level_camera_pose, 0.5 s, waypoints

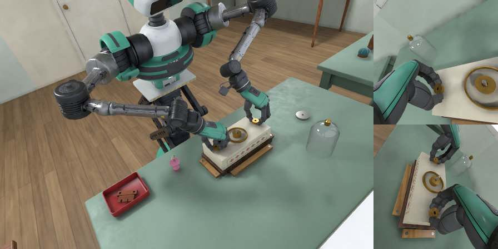R 8 584 554, -1 100 0, 97 1 25, 14, tips 13 32 123, 24 60 125, 5 61 125, -10 42 56, -22 41 51. L 173 584 664, 0 100 0, -85 0 52, 15, tips 14 -29 124, 24 -61 125, 6 -58 125, -10 -43 56, -22 -42 51. Base. Camera 674, -11 64 76, 99 16 0
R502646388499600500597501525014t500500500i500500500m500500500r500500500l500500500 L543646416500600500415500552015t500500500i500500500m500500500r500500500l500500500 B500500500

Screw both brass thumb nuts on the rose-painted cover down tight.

R502646388499600500599501515000t507527489i497487495m500489495 L543646416500600500415500552000t505474491i497514494m500511495r500501500
